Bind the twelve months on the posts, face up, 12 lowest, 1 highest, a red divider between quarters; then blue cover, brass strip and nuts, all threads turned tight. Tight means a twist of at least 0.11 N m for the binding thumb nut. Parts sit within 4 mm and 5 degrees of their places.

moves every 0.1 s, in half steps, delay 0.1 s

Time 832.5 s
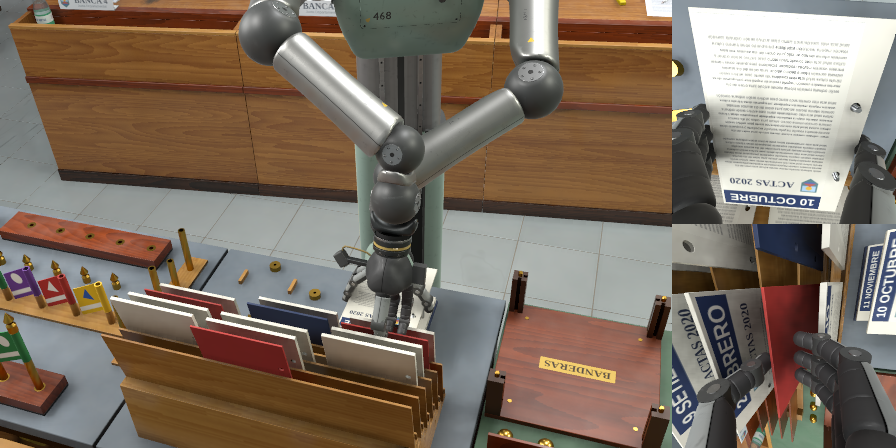C539 R506737465490596472532530590021t500480645i523519646m500518647r477518646e468631531 L512772521497600503594504466126t500582641i523419642m500419642r477420642e577668541

Rt500504500i500496500m500495500r500496500 L501528502502500499500t500485506i500511504m500510504
L499552503
Rt500504500i500496500m500495500r500496500 L499570503
Rt500504500i500496500m500495500r500496500 L500562504
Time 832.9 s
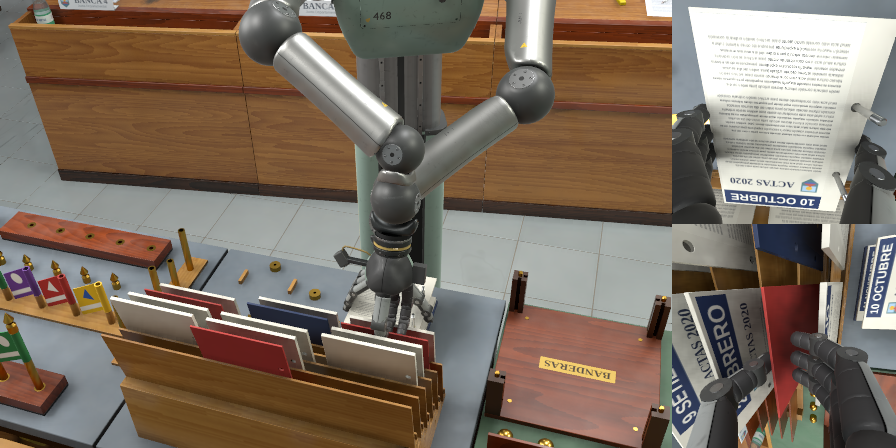C539 R506737465490596472532530590014t500483645i523516646m500514647r477515646e468631531 L512780521498600504594503466126t500583640i523419642m500420642r477420642e574672543

Rt500504500i500496500m500495500r500496500 L501542502t500489505i500508503m500507503r500506503
Rt500504500i500496500m500495500r500496500 L501524502t500496502i500502501m500502501r500502501
Rt500504500i500496500m500495500r500496500 L502514504t500501500i500499500m500499500r500499500
Rt500504500i500496500m500495500r500496500 Lm500499499r500499499
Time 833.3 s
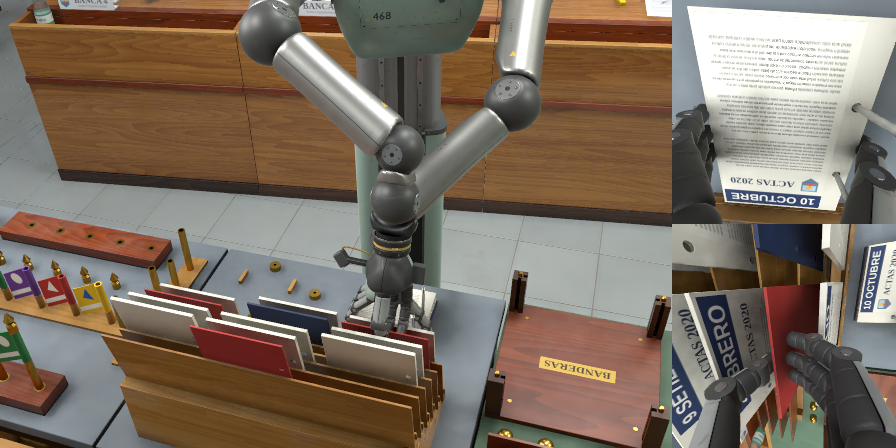C539 R506737465490596472532530590005t500487645i523511646m500509647r477511646e468631531 L512789521498600504594503466126t500584640i523419642m500419642r477419642e569677547

Rt500499500i500496500m500500499r500496500 Lt500500499i500499499m500499499r500499499
Ri500496500m500500499r500496500 Lt500500499i500499499m500499499r500499499
Ri500496500r500496500 L501492502498502501500t500503498i500497498m500497498r500497498
Rt500505498i500500499m500497499r500499499 L501472502491506508500t500508494i500493495m500493495r500493495
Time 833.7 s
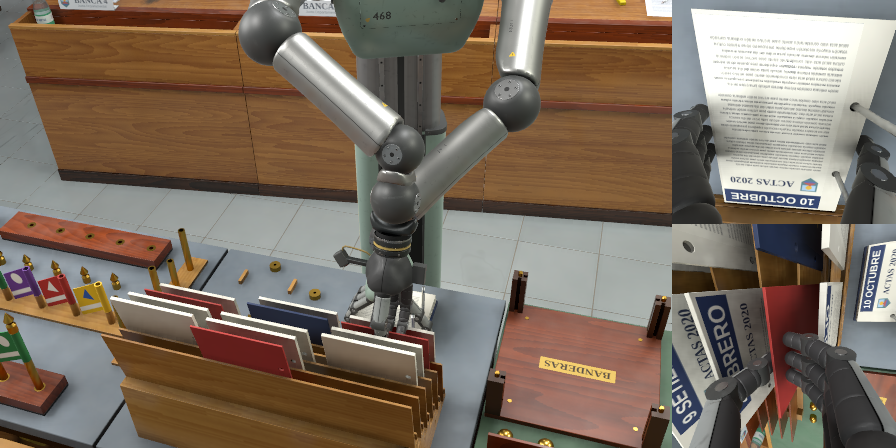C539 R506737465490596472532529590006t500485645i523508647m500508647r477507647e468631531 L512790521498600503594503466126t500584639i523417641m500418641r477418641e569678547

R502496504t500513495i500497498m500494498r500497498 L500448504483510516500t500507495i500493495m500493495r500493495
R503484507t500519492i500494497m500491497r500494497 L499422507475514524500i500494496m500494496r500494496e610484482
R505470511500500500500t500518491i500492496m500491496r500492496 L495404509467518529500
R505440517504500498500t500516492m500490496 L495392509462520534500t500502499m500498499r500498499
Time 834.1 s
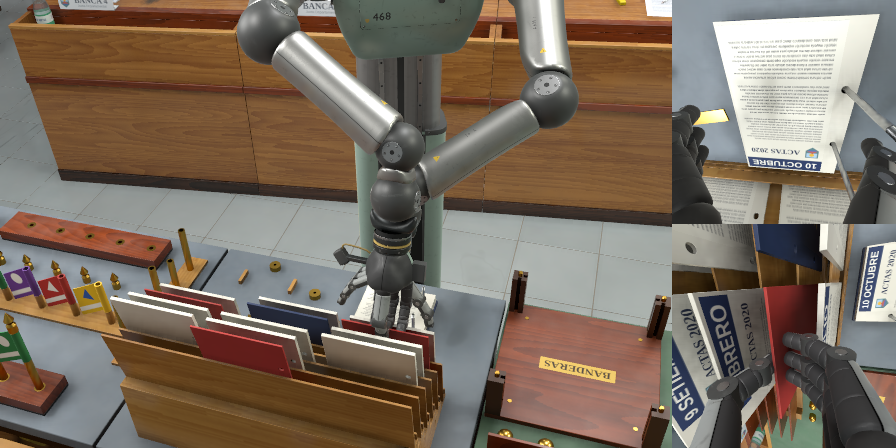C539 R506735466490596473532529590001t500489644i523508646m500507646r477507646e467630532 L511777521484598490590510457126t500591634i523410636m500411636r477411637e585675543

R505408526506500498500r500491496 L493384509461520536500
R507384532507500497500i500492497e488430514 L492384512461522536500
R509378535508500499500t500515493m500490496e493426518 L491386510461522536500
R509374537510502498500e496430521 L491386510459524537500
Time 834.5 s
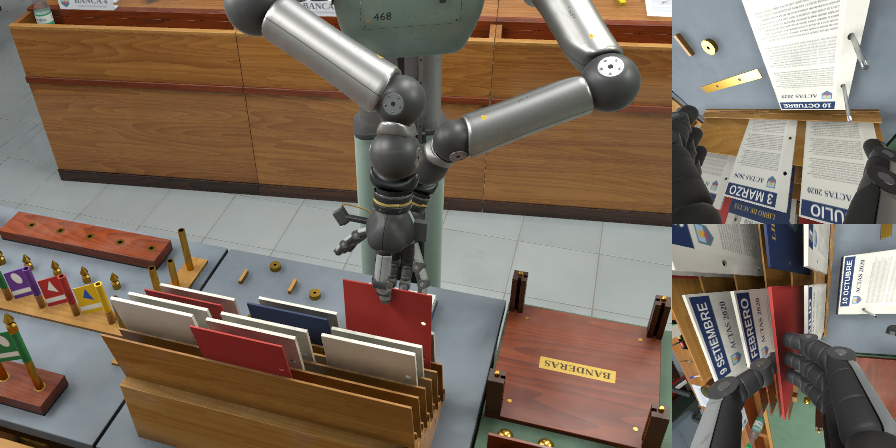C539 R508715471492597477532524591000t500490644i523507646m500507646r477507646e463619534 L509752522457584467578516440126t500593633i523410636m500410636r477410636e610668544

R508376538509504496500e497434523 L491386508460524539500
R496392547511512495500e488432529 L492388506460522539500
R481412562516522491500e476428536 L492388506460522539500
R459450576519534488500t500512495i500491496m500489495e447452534 L488398507459522537500
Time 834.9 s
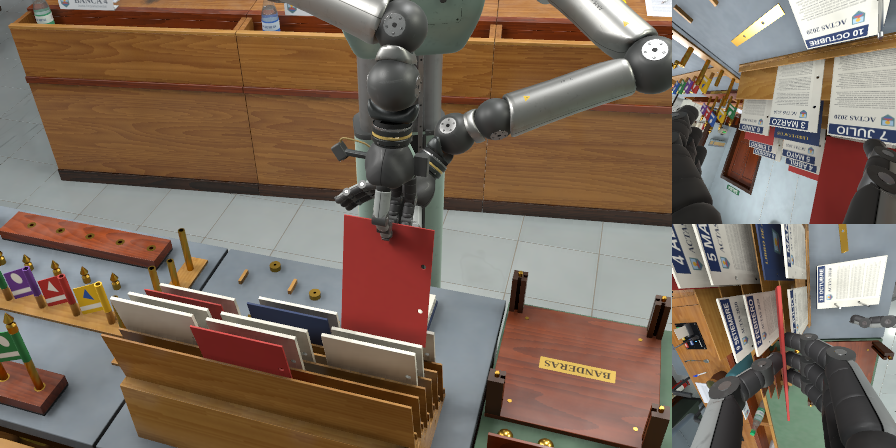C539 R508689482495599486541514590000t500492643i523507646m500507646r477507646e458599542 L506724523428554456560515421126t500593633i523410636m500409636r477410636e633665553

R443482585517546484500e419482528 L487412505459522537500
R433502587519552483500e402494531 L486440502459522537500
R433508587519552483500e399508532 L487472501462520534500
R435508587519552483500e393524535 L494494501472514525500
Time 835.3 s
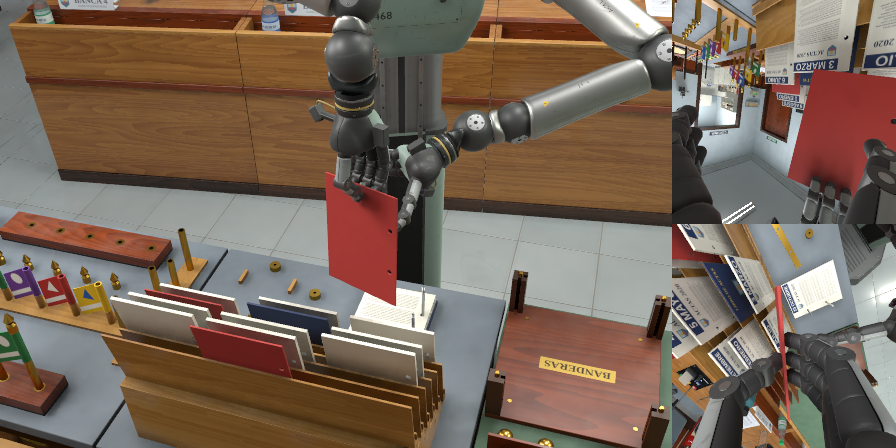C539 R498687498503600498568499574000t500492643i523507646m500507646r477507646e444596547 L504711524413525457546506411126t500593633i523410636m500409636r477410636e639668559

R441508586517550484500e395532540 L497502503483508516500
R463504577514540487500 L497502503492504508500
R492498562509526492500
R514494542507514497500
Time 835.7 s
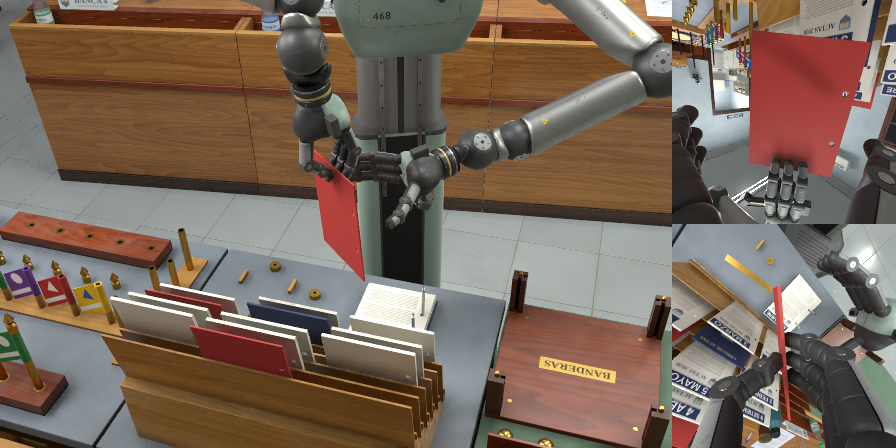C539 R488688517515599506588484545000t500492643i523507646m500507646r477507646e420602557 L503710524409512460540500409126t500593633i523410636m500409636r477410636e639674562

R525496524
R522496510
R509498505500500500500
Rt500511495m500488494r500491496
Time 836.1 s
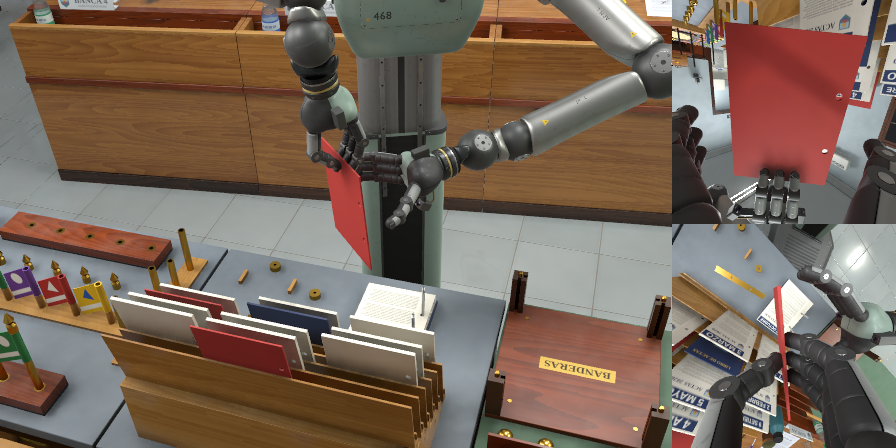C539 R492688520515599508589483543000t500492643i523507646m500507646r477507646e421602556 L503710524409511460541500409126t500593633i523410636m500409636r477410636e638674562

hold
hold
hold
L493500499498500501500
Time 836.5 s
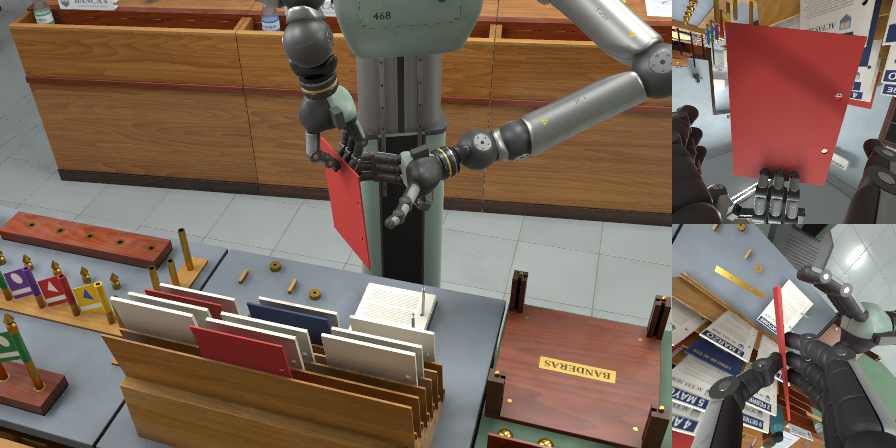C539 R491688520516598507589483543000t500492643i523507646m500507646r477507646e420602557 L503710524409511460540500409126t500593633i523410636m500409636r477410636e638674562

L480502493497500503500
L467504488497500503500
L459504485494500502500t500499501i500502502m500502501r500502501
L464504487494498502500t500496503i500506504m500505504r500505504
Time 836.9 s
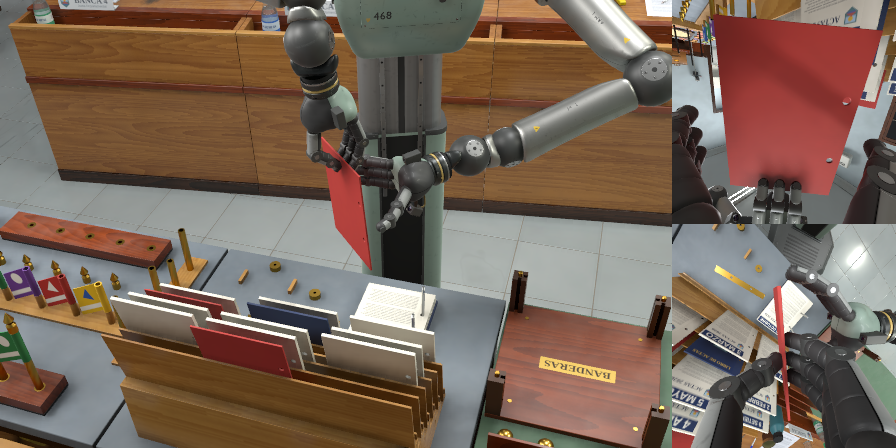C539 R492688520516598507589483543000t500492643i523507646m500507646r477507646e420602556 L498711522409509460540499409126t500593633i523410636m500409636r477410636e634677560

L475504491t500492506i500509506m500508506r500508506
L488500497t500489507i500507504m500511507r500511507
Rt500510496i500490495m500487494 Lt500490507i500505504m500505504r500505504
Lt500496503i500504503m500505503r500505503
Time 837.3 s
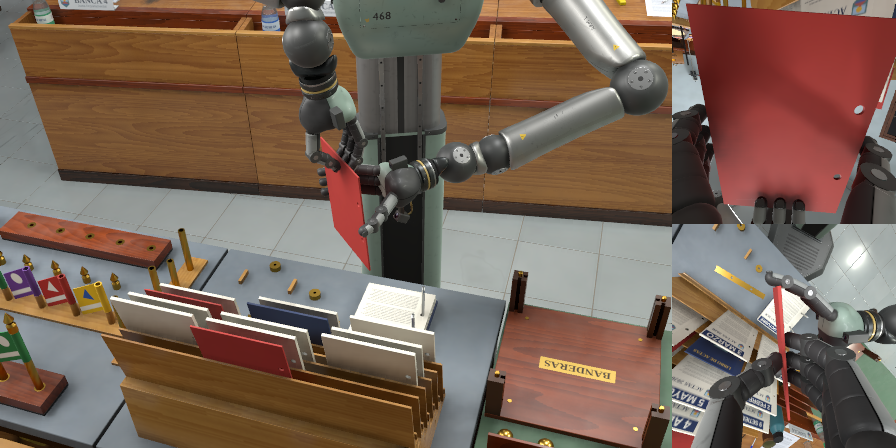C539 R491688520516598507589483543000t500492643i523507646m500507646r477507646e420602557 L493712520409507459541498409126t500586639i523417641m500418642r477418642e629680558

Lt500502499i500505503m500499500r500499500
Lt500494503i500503501m500505502r500505502
R501498502 Lt500485506i500505502m500508503r500508503
Lt500478509i500508503m500512505r500512505
Lm500510504r500510504
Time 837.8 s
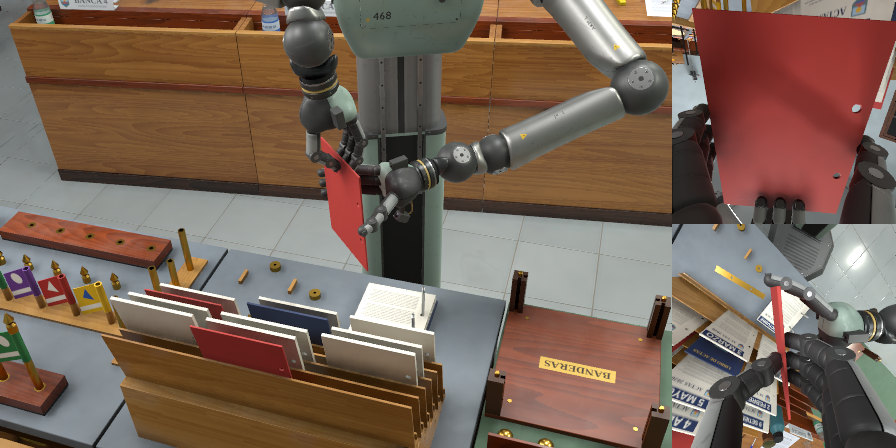C539 R491688520516598507589483543000t500491644i523507646m500506646r477507646e420602557 L493712520409507459541498409126t500584640i523419643m500420643r477420643e629680558

Rt500508497i500493497m500491495r500493497 Li500509503m500511504r500511504
R502500504t500503499i500498499m500497499r500498499 L502502504
R502502504t500499500i500501500m500501500r500501500 L502504504e496498495
R501498502 L501504502
R501486502t500499500i500501500m500501500r500501500 L503504501502500499500
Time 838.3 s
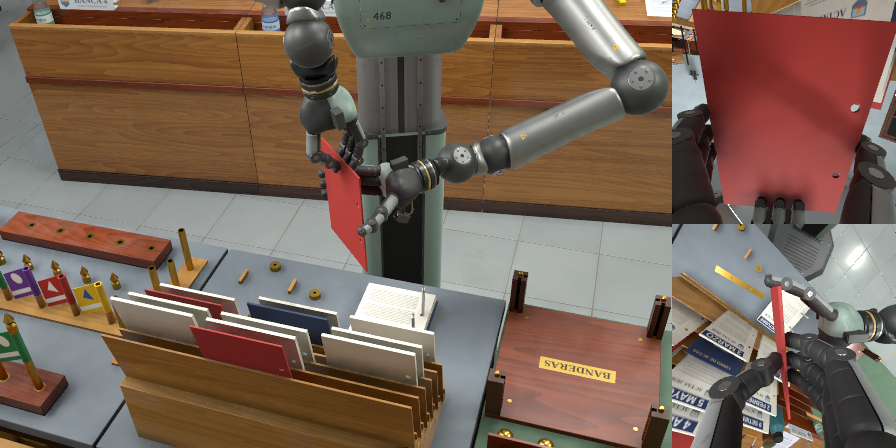C539 R491688520516598507589483543000t500490644i523508646m500508647r477508646e420602557 L493713520409507459541498409126t500583640i523420643m500420643r477420643e629679557

R498464501t500499500 L505512502508496492500
R498450496498498501500t500497500i500503500m500503500r500503500e513462514 L510524504517490484500
R501464476495492504500t500493500i500507500m500508500r500508500e531454506 L515538504527484476500
R503494451492484508500t500491500i500509500m500510500r500510500e548472484 L519550505534482468500
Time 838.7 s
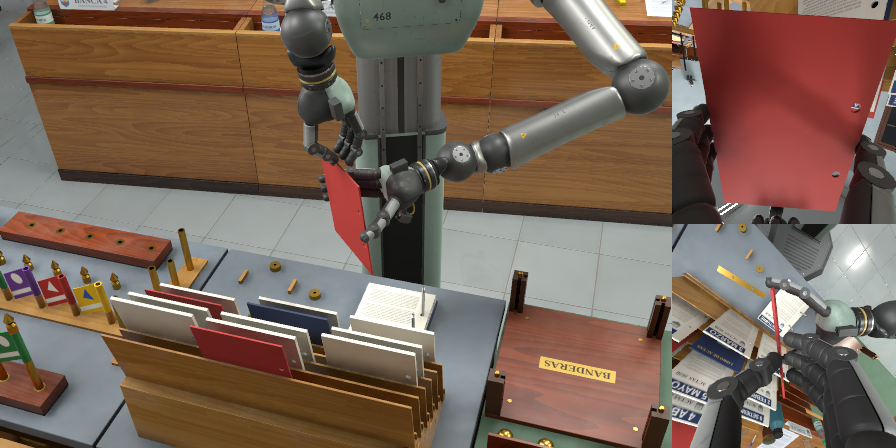C539 R491682519516599507588483544003t500489644i523509646m500509647r477509646e421598559 L494716520411515456544502410126t500583640i523420642m500420643r477420643e629678557

R507522419489476511500i500508500e567490463 L521558504540480466500
R507538395486470513500t500495501e581500450 L522560500542478465500
R509544383483466516500e585516444 L522562501541478463500
R508544381481464517500e586524448 L520558502541480463500
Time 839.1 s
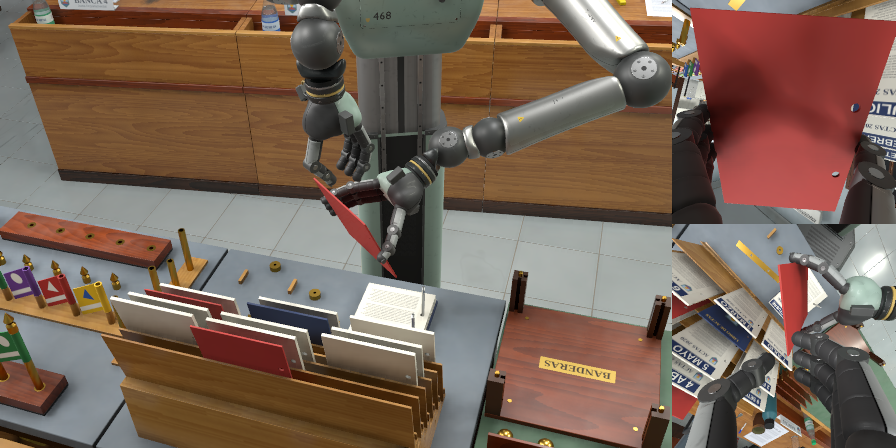C539 R492686499506600501579495561021t500480645i523518646m500518647r477518646e439595549 L499731520428552453561514422126t500583640i523420642m500420643r477420643e625671551

R506544387480464515500e587526454 L519560505541480463500
R506542387480464515500e581538457 L521558504541478463500
R508542386480464515500e578558454 L521560504541478463500
R509544383480464515500e576574454 L520562502543478462500
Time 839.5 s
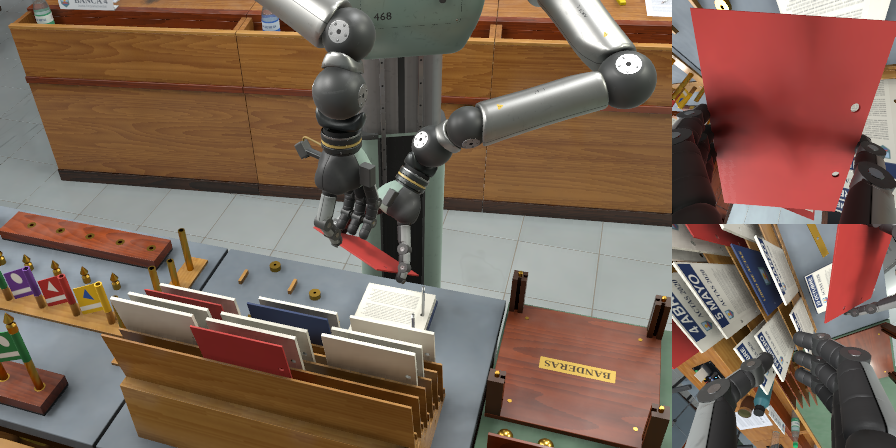C539 R492695476497599490562510578022t500479645i523519646m500519647r477519646e452600542 L504743520449577462574517435126t500583640i523420642m500420643r477420643e615668546

R509544388482466514500e575582462 L520562500543478462500
R506542397484470513500e574582470 L520562500543478462500
R505542430487478510500e554572479 L519560503541480463500
R506542463490486507500e531560487 L518554506536482467500t500482507m500512505r500512505
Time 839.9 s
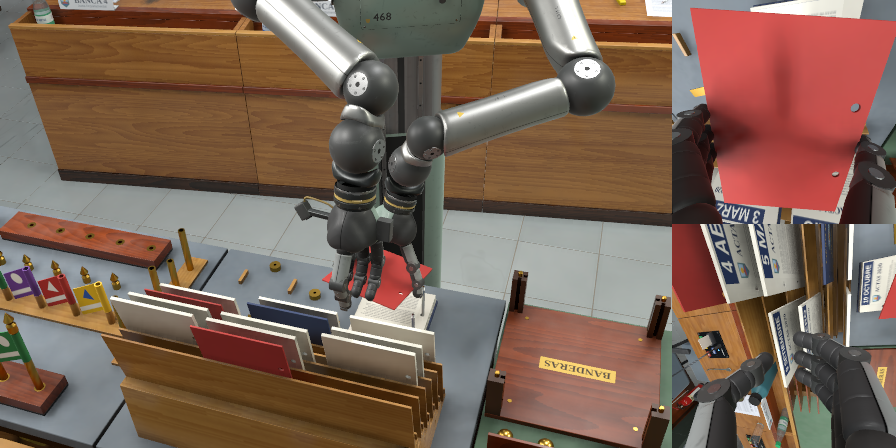C539 R493706449491597476537526589022t500479645i523519646m500519647r477519646e470619534 L509758520480597486589511456126t500583640i523420642m500420643r477420643e590668541

R505548491 L513540505527486476500
R503548507 L508522503515490485500e447496503
R503536512 L506508504508496492500e467488499
R503520507 L503502503e486488497
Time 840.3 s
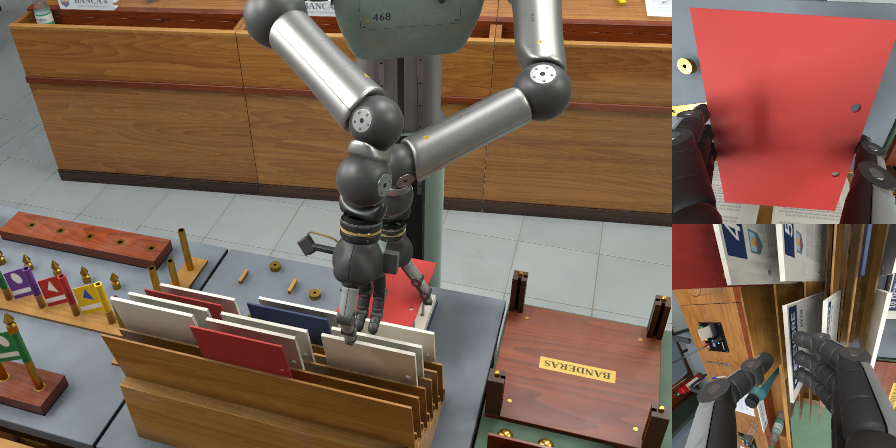C539 R494715447490596472533529590022t500479645i523519646m500519647r477519646e471625532 L512766521496600501594504465126t500583640i523420642m500420643r477420643e579669541

R502506506
hold
R502498504
hold
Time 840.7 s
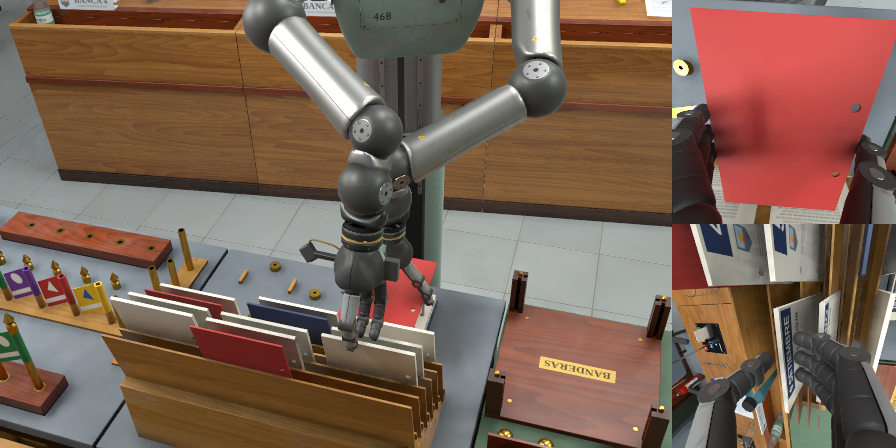C539 R494718447490595472533530590022t500479645i523519646m500519647r477519646e470626532 L512767521497600503594504466126t500583640i523420642m500420643r477420643e578667541

R500498504500498500500
hold
hold
hold
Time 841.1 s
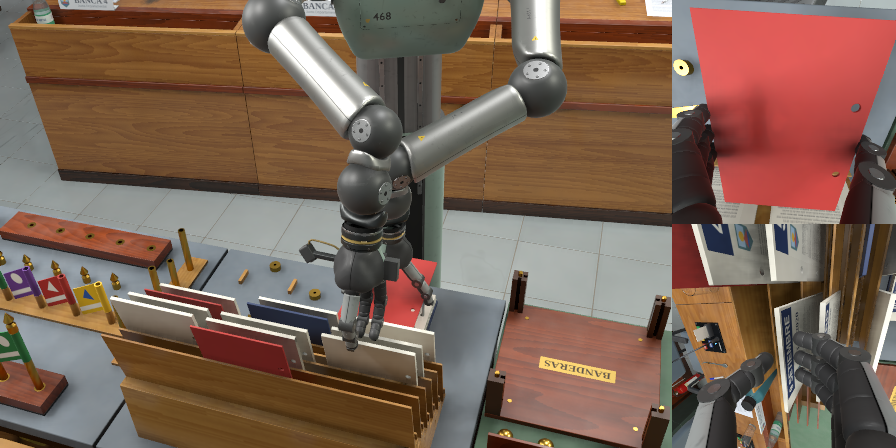C539 R494718447490596472532530590022t500479645i523519646m500519647r477519646e470626532 L512767521497600502594504465126t500583640i523420642m500420643r477420643e578667541

hold
hold
R501498506
hold
R500496504
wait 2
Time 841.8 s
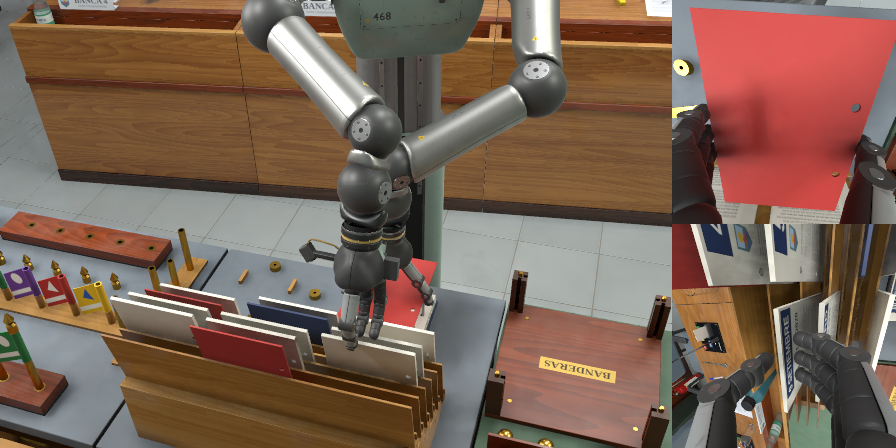C539 R494718447490596472532530590022t500479645i523519646m500519647r477519646e470626532 L512767521497600502594504465126t500583640i523420642m500420643r477420643e578667541

R500500504
R500504504 L502502504
R500508504 L502506504500498500500
R502508504 L501508502
R502508504 L501508502
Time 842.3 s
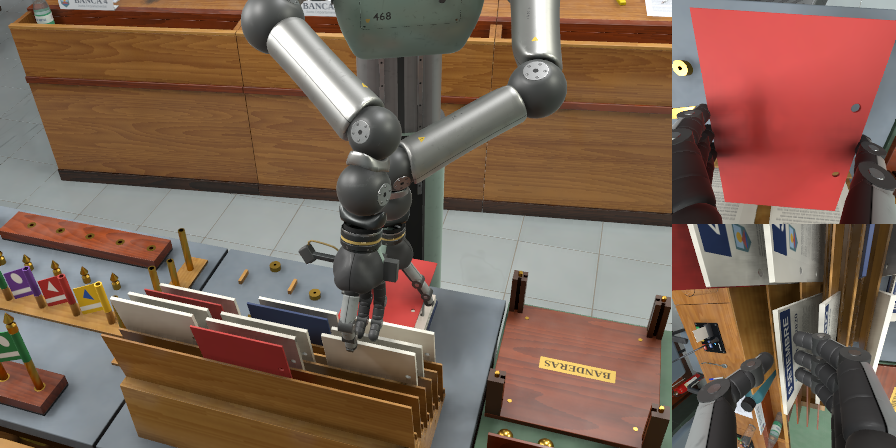C539 R494719448490596472532530590022t500479645i523519646m500519647r477519646e469626532 L512767521497600503594504466126t500583640i523420642m500420643r477420643e578668541

R500510504 L501510502i500507503m500513505
R500510504 L501510502
R500510504 L502510504
R502508504 L502508504
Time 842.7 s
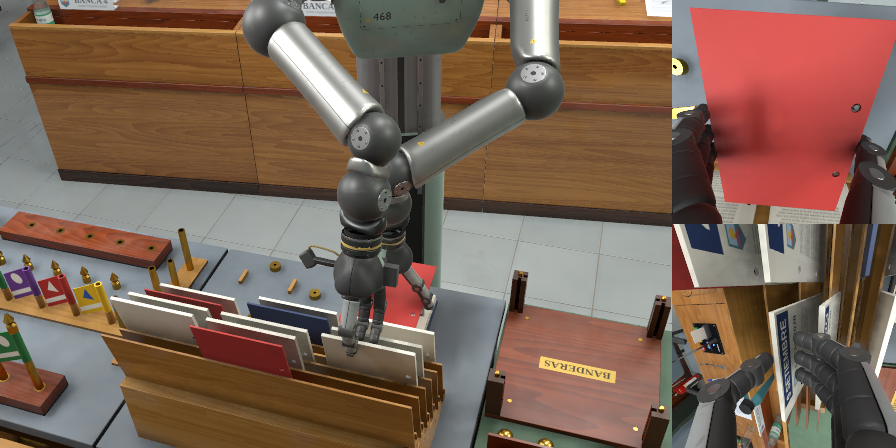C539 R494721447490596472532530590022t500479645i523519646m500519647r477519646e470628532 L512770521497600503594504466126t500583640i523420642m500420643r477420643e577669541

R502506504 L502508504
R502504504500502500500
L503502501
hold
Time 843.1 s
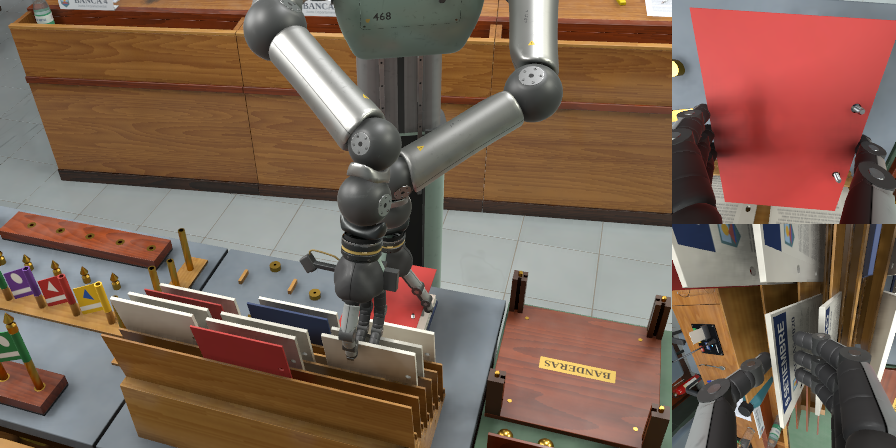C539 R494723447490596472533530590022t500479645i523519646m500519647r477519646e470629532 L512772521497600503594503466126t500583640i523420642m500420643r477420643e577670542

R500498504
hold
Rt500503500i500498500m500496500r500498500 L501502502t500477508i500510504m500516506r500515505
Rt500506500i500496500m500494500r500495500 L501514502t500476509m500517506r500516506
L502532504i500511505
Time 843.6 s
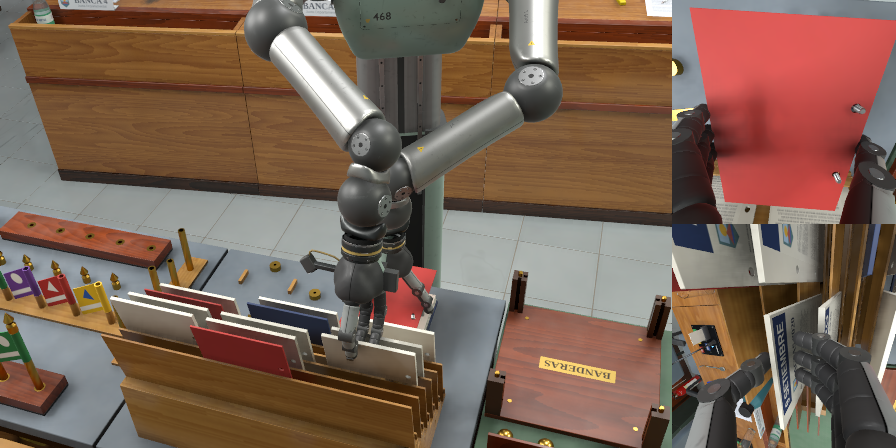C539 R494723447490596472533530590021t500480645i523519646m500518647r477518646e470629532 L512772521497600503594503466126t500583640i523420642m500420643r477420643e577670542

Rt500506499i500496500m500494499r500495500 L500552504
Rt500506500i500496500m500494500r500495500 L500562504
Rt500505500i500496500m500495500r500495500 L501552502
Rt500499500i500496500m500499500r500495500 L501536502499500503500t500486506i500506502m500509504r500509504
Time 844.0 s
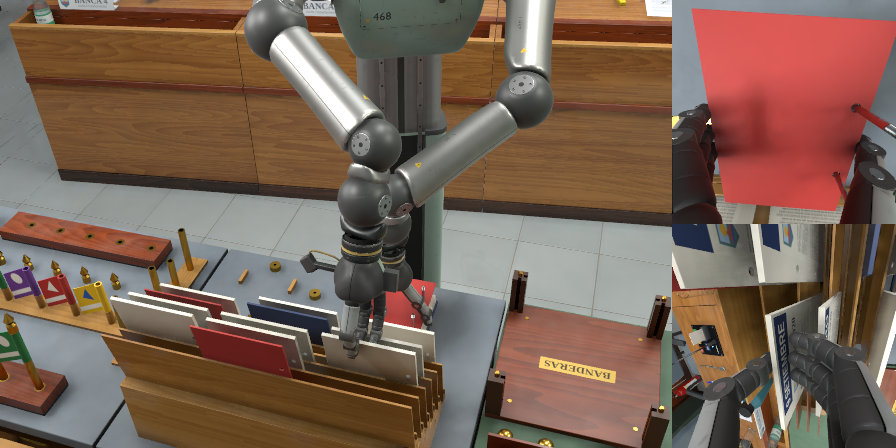C539 R494723447490596472533530590008t500486645i523514646m500511647r477513646e470629532 L512783521497600503594503466126t500583640i523420643m500421643r477421643e573676545

Rt500499499i500496500m500500499r500498500 L502520504t500498501i500501500m500502500r500501500
Ri500496500r500500499 L501508502t500501500i500499500m500499500r500499500
Ri500496500 L501502502t500501500i500499500m500499500r500499500
Rt500503499i500499500m500499500r500498500 Lt500500499i500499500m500499500r500499500
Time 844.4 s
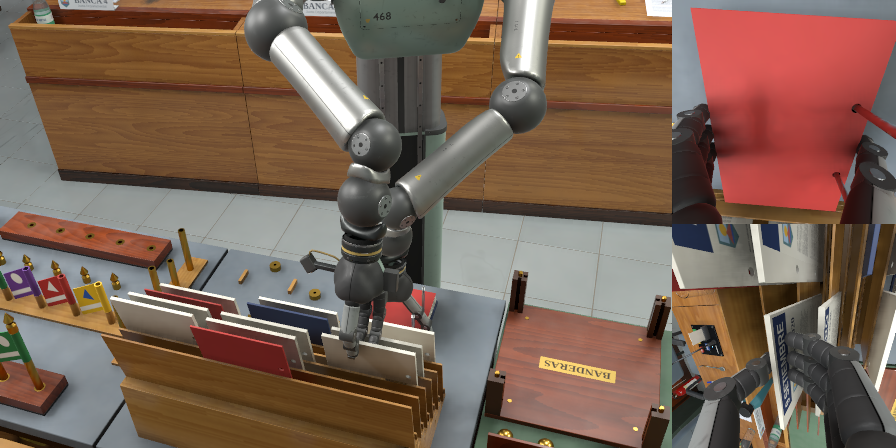C539 R494723447490596472533529590009t500484645i523510646m500511647r477510647e470629532 L512789521497600503594504466126t500585639i523419642m500420643r477419643e572679547

Rt500512495i500495498m500494498r500493498 Lt500500499i500499499m500499499r500500499
R502494504t500521490i500491495m500490496r500489496 L501486502497502503500t500503497i500496497m500496497r500497497
R501486508t500524487i500488494m500488494r500487494 L500464504489508509500t500508494i500492494m500492494r500492494
R503466512t500523488i500488494r500487494 L499440507479512518500t500508494i500492494m500492494r500491493
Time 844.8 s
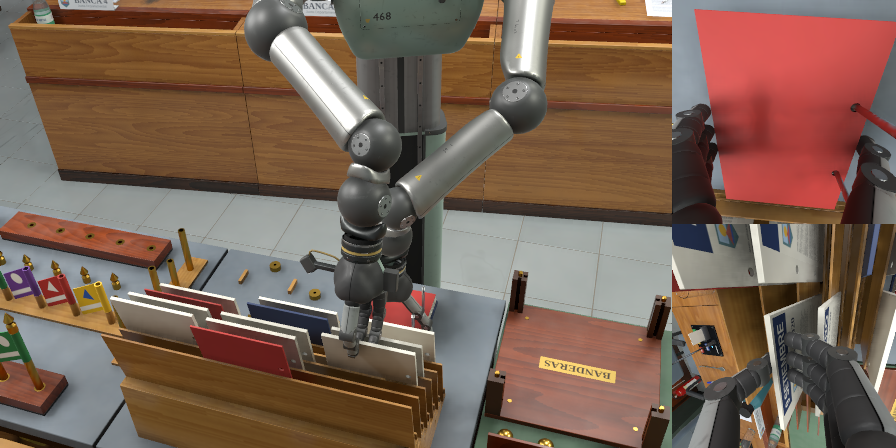C539 R494723448490596473533529590004t500487644i523509646m500509646r477509646e470629532 L512787521495600501593505465126t500586638i523416641m500417641r477418641e577677545

R507434521502500499500 L499416507472516525500t500505496r500493495e612484487
R511408530504500498500m500489496 L497400508466518532500t500502499
R513388536504500500500t500521489r500487494 L495390509462520534500m500498499
R513378540506500499500 L494386511461522536500
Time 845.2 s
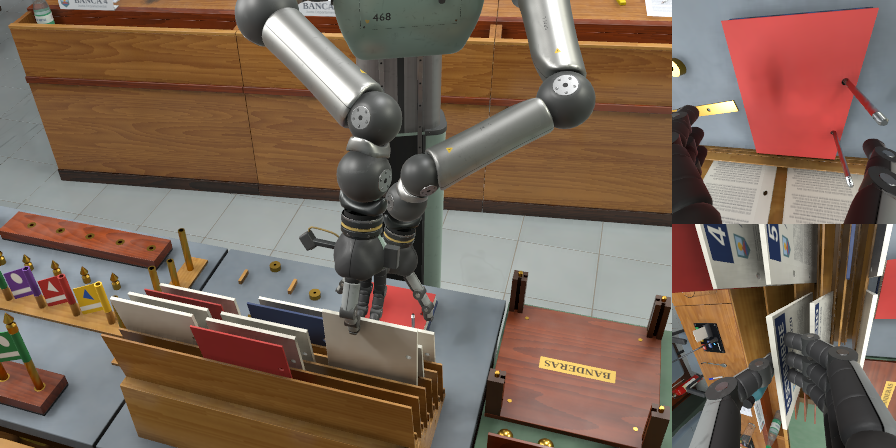C539 R495709452491596475533527590002t500489643i523508646m500509646r477509646e466617534 L510769522475595481586513452126t500592633i523410636m500410636r477410636e601673543

R511374541507500497500 L493384509459522537500e609468516
R511378545507502497500t500519490i500488495m500488494r500486494e509426527 L493384509459522537500e602472524
R506394560509508496500e504418535 L491384508459522537500e597480533
R500420581512518493500e487422540 L491386508459524537500e589490540
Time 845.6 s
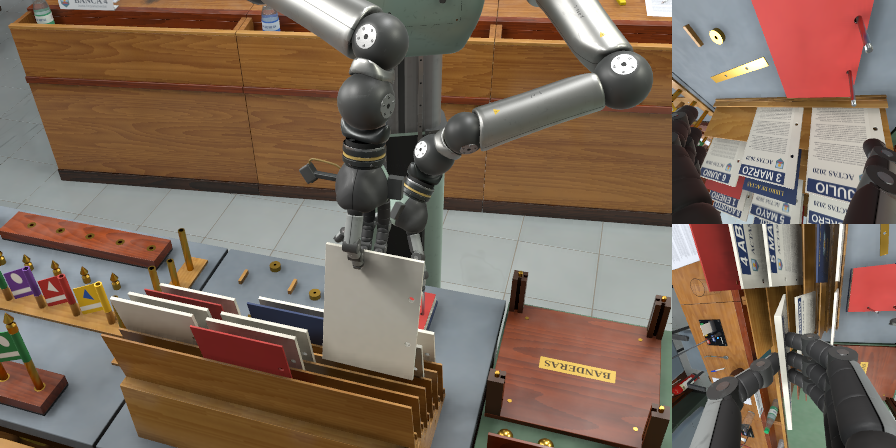C539 R498685459493597479534523591000t500491643i523509646m500509646r477509646e466605538 L508746523450579463575517436126t500592634i523409636m500409636r477409636e618668546

R489464601515530489500t500517492i500486494m500487494e451446534 L492388506459524537500e577498543
R480500615516538487500e426468530 L489390505459522537500e565506544
R474524622517542484500e409492526 L486406504459522537500e549518542
R474532622517544484500e404508524 L488428503459522537500e534528538
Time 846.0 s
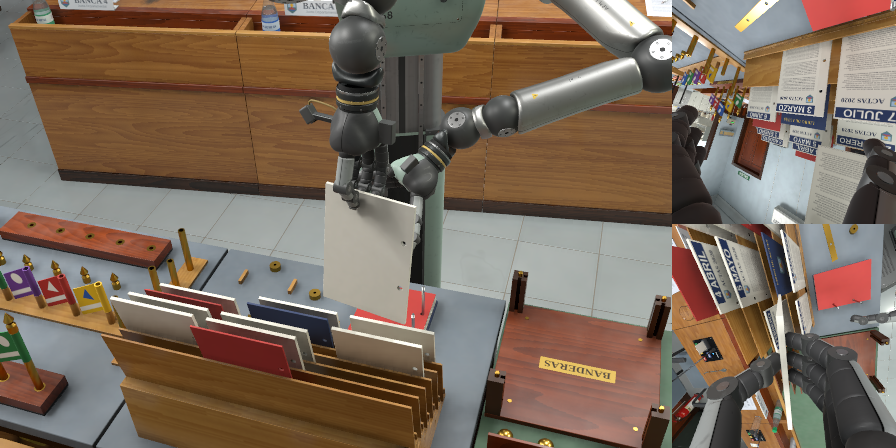C539 R497676479496599489553511584000t500491643i523508646m500509646r477509646e455591547 L506721524426550455558514420126t500592634i523409636m500409636r477409636e635666555

R473534625517544484500e404510530 L490456502461520536500
R477532625517544484500e403518533 L492480501466518532500
R478532622517544484500e405532532 L495496504474512522500
R481530613515540485500e413538531 L497502503486506513500
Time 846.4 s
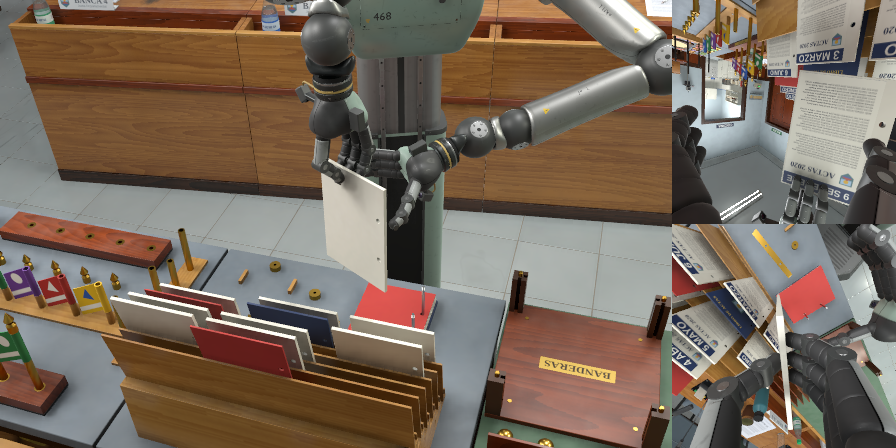C539 R492683505506600500577495563000t500491643i523508646m500509646r477509646e433593554 L504710524411518458543504410126t500592634i523409636m500409636r477409636e639673562

R486522584512528488500t500516492i500486493r500485493
R492512551508518492500
R497506523
R501502508
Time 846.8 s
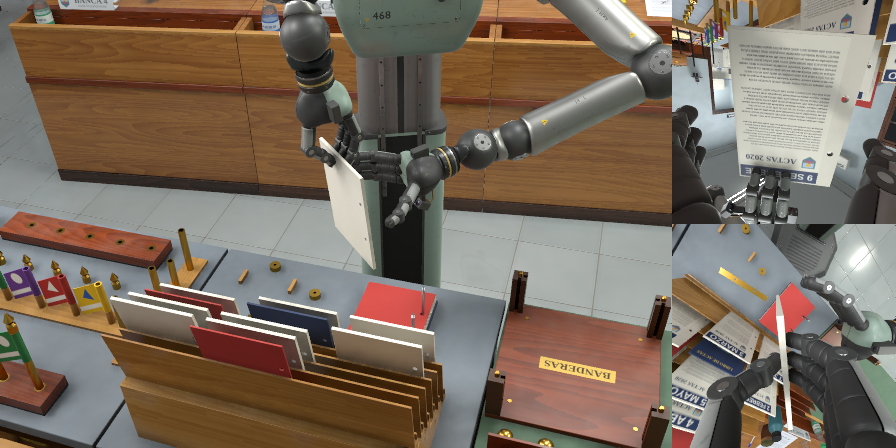C539 R489687524515599506588484544000t500491643i523508646m500509646r477508646e418599560 L503710525409511460541500409126t500592634i523409636m500409636r477409636e639675563

R503498503502500499500
hold
hold
hold
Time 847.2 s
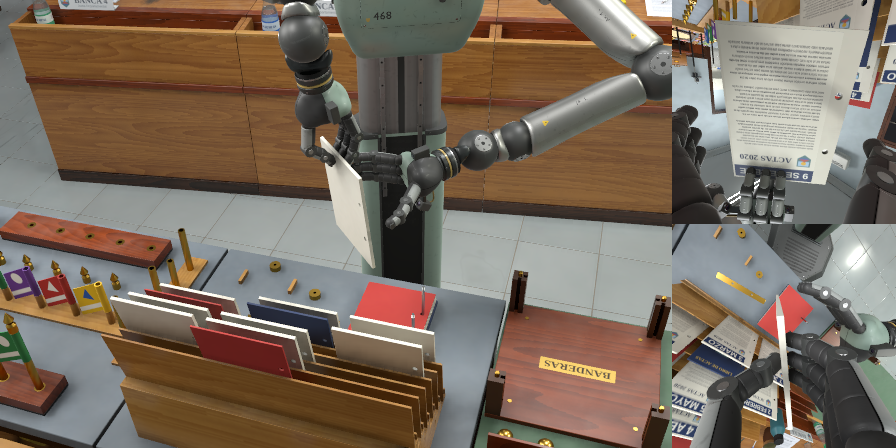C539 R489688524516598507589483543000t500491643i523508646m500509646r477508646e417600560 L503710524409511459541501409126t500592634i523409636m500409636r477409636e639675563

L501498502
R501498502
R502498499t500515493m500487493r500485492
hold
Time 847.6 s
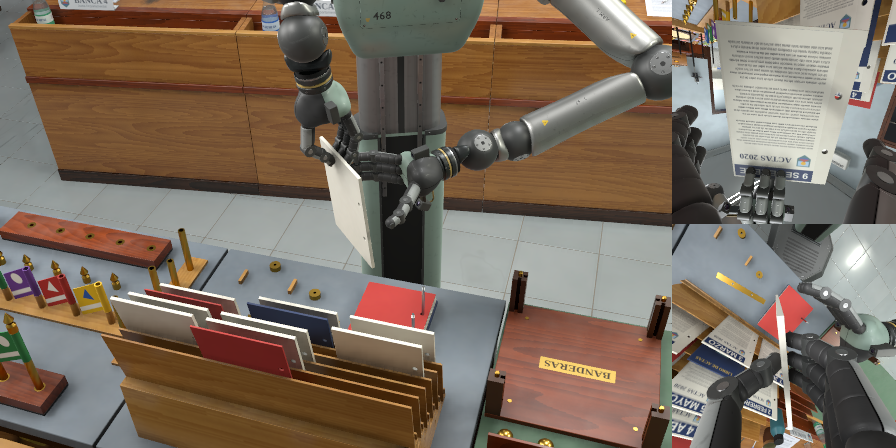C539 R489688524516598507589483543000t500491643i523508646m500509646r477508646e417600560 L503710524409511459541501409126t500592634i523409636m500409636r477409636e639675563

hold
L499498503
L491500499
L482502494
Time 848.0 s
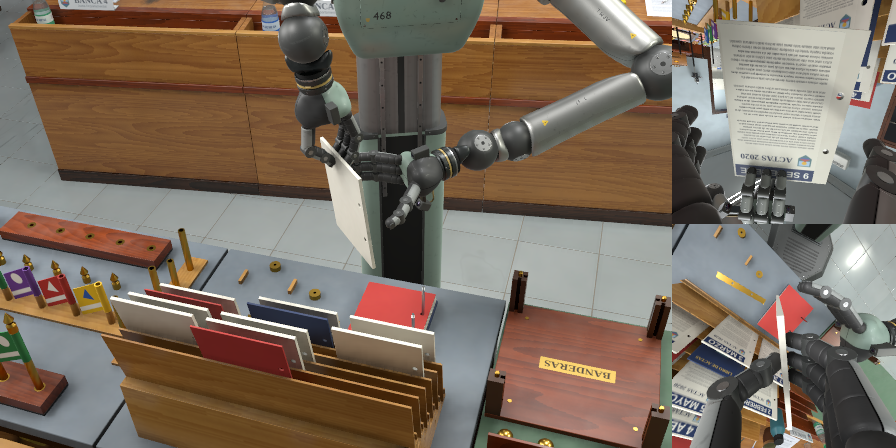C539 R489688524516598508589483543000t500490643i523508646m500508646r477508646e418600560 L503710524409511459541501409126t500592634i523409636m500409636r477409636e639675563

L472504490
L465504489500498500500t500499501i500501501m500503502r500501501
L467504490t500495504i500505504m500506505r500505504
L477502492t500492506i500508506m500510507r500508506
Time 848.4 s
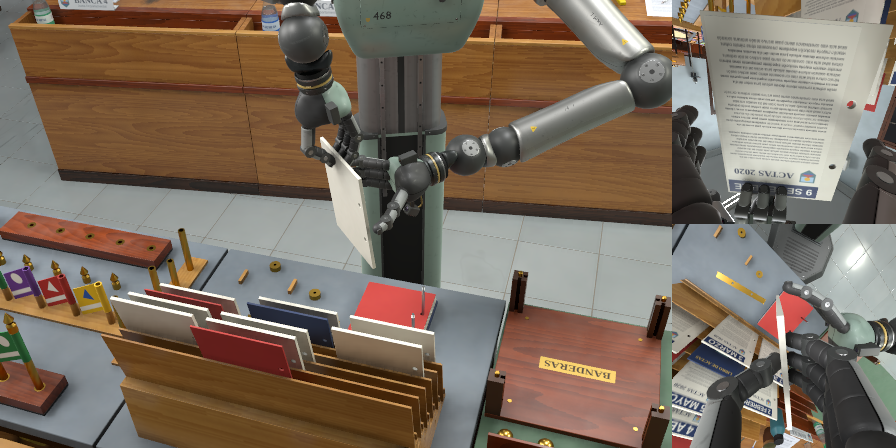C539 R489688524516598507589483543000t500490643i523508646m500508646r477508646e418600560 L496712522410511459541501409126t500592634i523410636m500410636r477410636e633678560

R502498504 L490500498t500489507i500511507r500511507
L499498503t500494504i500506504m500507504r500505504
Lt500499500i500505503m500505503r500505503
Rt500514494i500485492m500487493r500485492 Lt500497501i500501500m500503501r500501500
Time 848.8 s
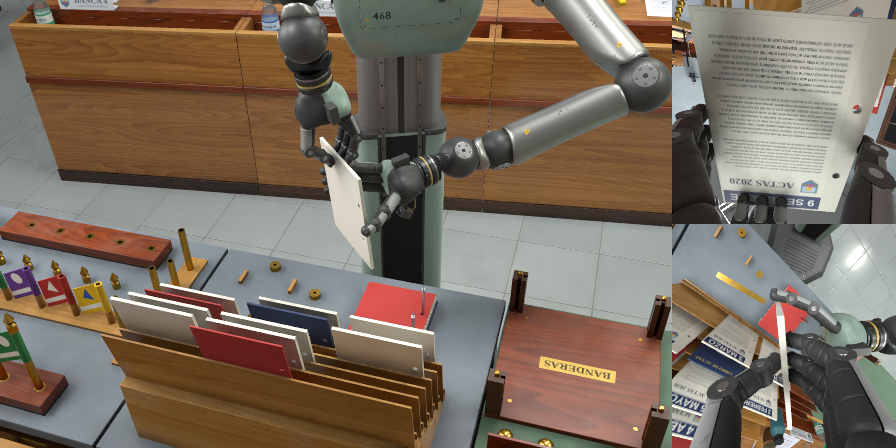C539 R489688524516598507589483543000t500490643i523508646m500508646r477508646e418600560 L494712521410511459542501409126t500585639i523418642m500418642r477418642e631679559

Lt500489505i500505502m500506502r500505502
Lt500481508i500508503m500509503r500507502
Lt500479509i500509504m500510504r500508503
Li500509504
R502500504t500511495i500489494m500490495r500488494 Lr500508504
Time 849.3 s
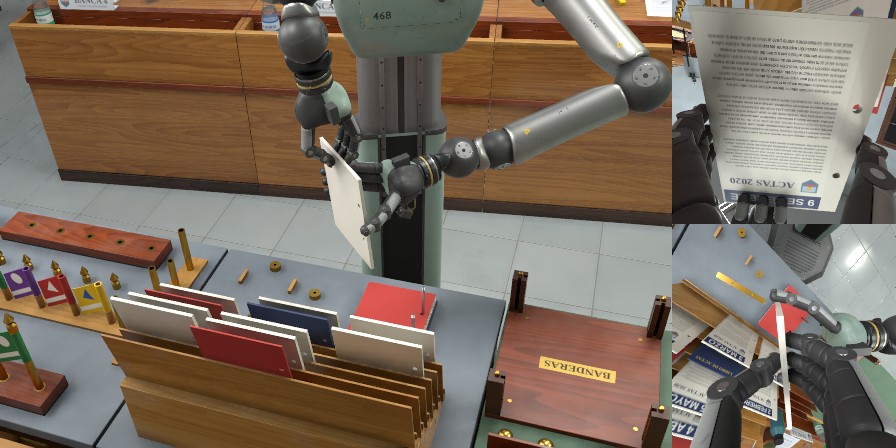C539 R489688524516598507589483543000t500490643i523508646m500508646r477508646e418600560 L494712520410511459542501409126t500583640i523419642m500420643r477420642e631679559

R502502504t500504499i500496499m500497499r500496499 L502500504i500510504m500511505
R502502504t500499500i500501500m500501500r500501500 L501504502t500482507
R501496502
R501486502t500499500m500501500r500501500 L502502504502498499500
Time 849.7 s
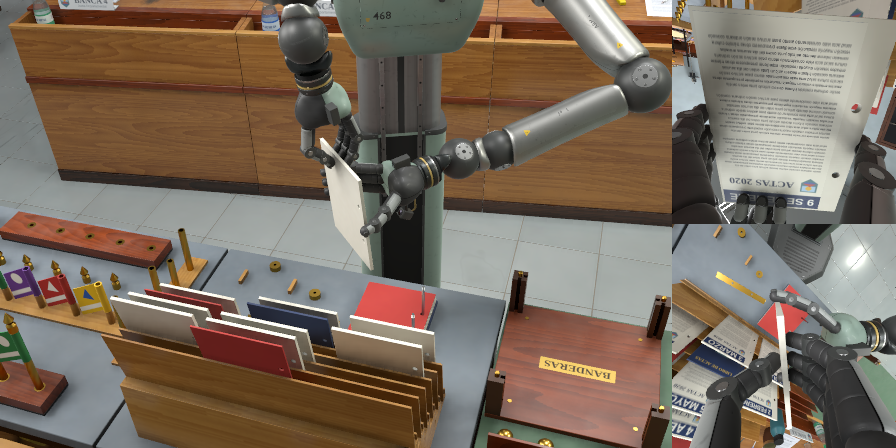C539 R489688524516598507589483543004t500488644i523510646m500510646r477509647e418600560 L494713520410511459542501409126t500582640i523419642m500419643r477419643e630679559

R498464501i500501500 L506512504509494492500
R490448498499498503500t500498500i500503500m500503500r500503500 L510526504517490484500
R476462484495494504500t500493500i500508500m500508500r500508500 L514540503527486476500
R458488468494488507500i500508500m500508500r500509500 L519554503534482468500
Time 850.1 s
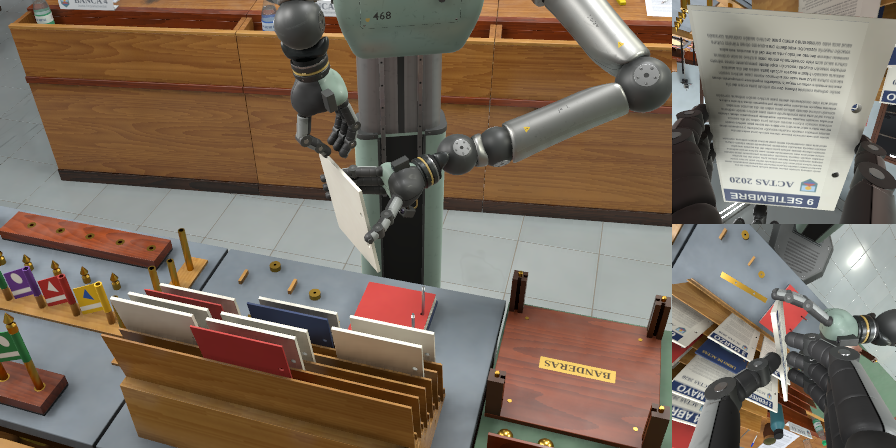C539 R488681523515599507588484544006t500487644i523511646m500511646r477511646e417598562 L496717521413522456547506412126t500582640i523419642m500419643r477419643e631679559

R433508446491480508500t500494501e502494504 L519560503539480464500e482464468
R416520429489474511500i500504500e501498502 L519562503541480463500
R404524423486472513500t500498501m500502500e501504497 L518560501541478463500
R404524423486472513500e500506496 L520562500541478463500
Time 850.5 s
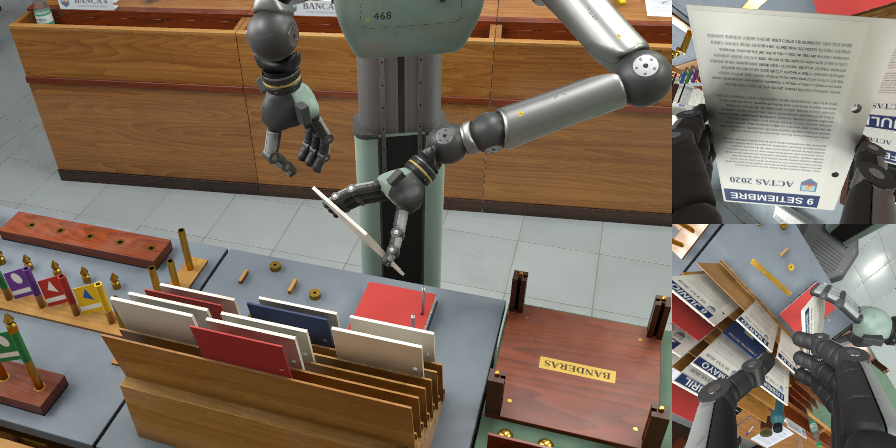C539 R469684508507600501579494560020t500481645i523519646m500518646r477519647e417597563 L501733521433559456564517425126t500582640i523419642m500419643r477419643e625671551

R404522423486472513500 L520562502541478463500
R405524425484472513500t500499500 L522560501540478461500
R405524425485472515500 L522562501542478460500
R407524424485472515500 L520562500543478462500
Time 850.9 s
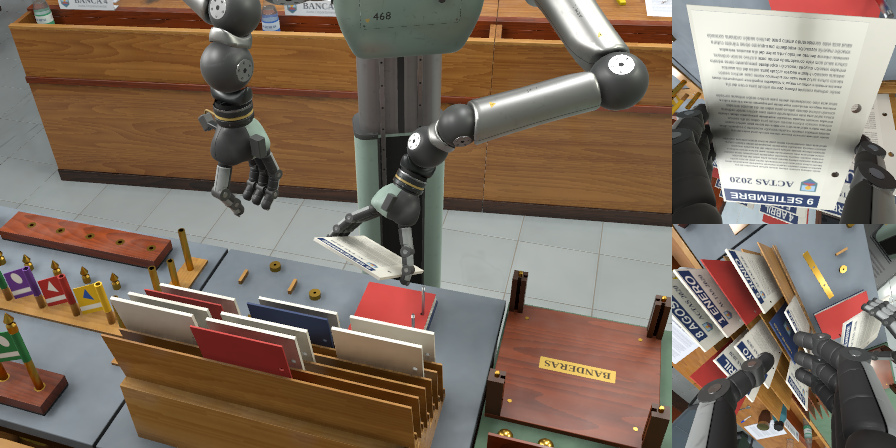C539 R451689493500600492567506574022t500480645i523519646m500519646r477519647e416599563 L505745521455583466578517440126t500582641i523419642m500419643r477419643e614669545

R408524422484470513500e492540482 L520564502543478462500
R409526424486472513500e488550481 L520562502541480463500
R409526424486472513500e491552480 L519558503538480466500
R413524424484472513500e495552478 L517552504533482471500e404498500
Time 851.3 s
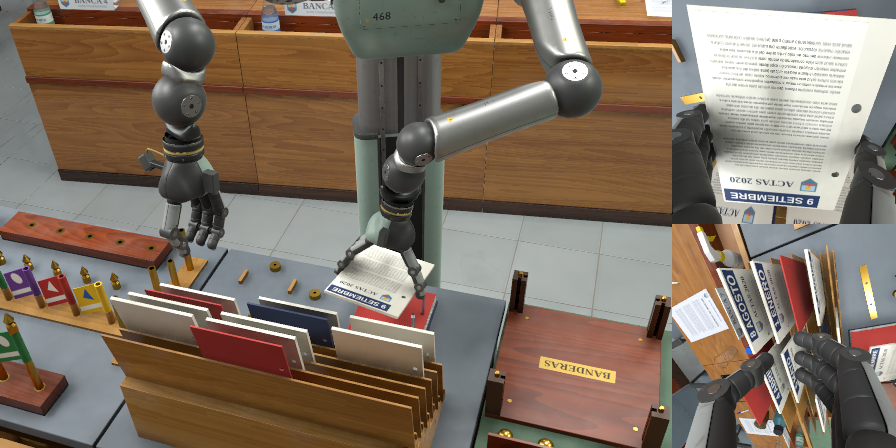C539 R427696474492598480546521586022t500479645i523519646m500519646r477519647e414608559 L510761521487599492591509459126t500582641i523419642m500419643r477419643e588669541

R427524440487476510500e497550482 L515534504522488480500e428490498
R447526457491482508500e497546484 L509514501511494489500e456488499
R475536482493490505500e493544490 Le480494500
R496546502 L503498503
